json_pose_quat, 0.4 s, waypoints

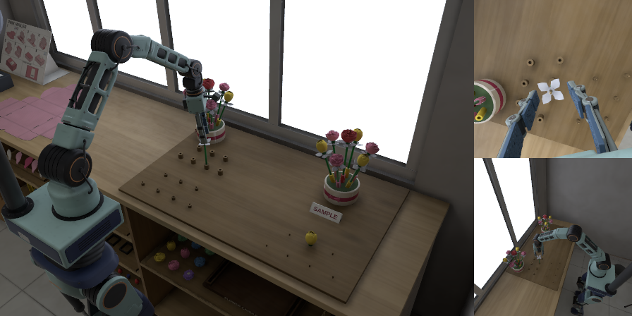R 611 -18 188, 6 -9 -99, -84 -54 0, 57. Base. Camera -507 -971 1152, 65 47 -60, 56 -83 -3
{"arm": {"position": [0.611, -0.018, 0.188], "rotation": [0.026, 0.877, -0.477, 0.049], "gripper": 0.057}, "base": [0.000, 0.000, 0.000]}

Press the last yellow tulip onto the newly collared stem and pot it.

{"arm": {"position": [0.557, -0.168, 0.198], "rotation": [0.039, 0.906, -0.402, 0.127], "gripper": 0.054}}
